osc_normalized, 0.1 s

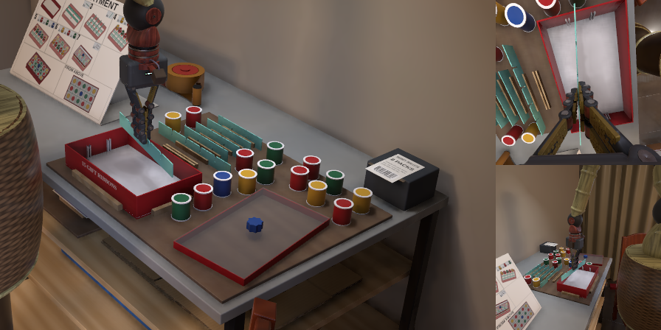R 453 -92 111, 0 0 -100, -95 31 0, 1. Base. Camera -626 -1236 913, 69 54 -49, 64 -76 7

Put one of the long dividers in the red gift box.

[-0.006, 0.001, -0.002, 0.000, 0.000, 0.000, 1.00, 0.000, 0.000, 0.000]
